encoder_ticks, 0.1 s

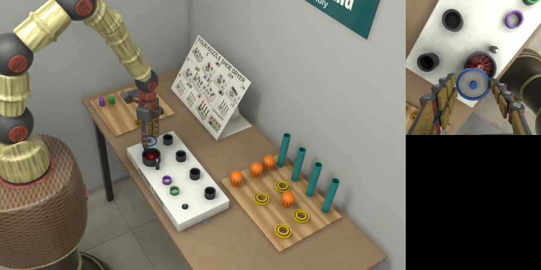R joints -19 14 39 102 1 25 57, 472 158 906, -1 1 -100, -63 -78 0, 59. Torso joints 295. Base. Camera 228 -1116 2144, 25 68 -69, 95 -31 4
1828,2206,2495,3212,2064,2328,2696,59,295,0,0,2048

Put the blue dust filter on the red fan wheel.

1850,2222,2508,3210,2050,2305,2696,57,295,0,0,2048
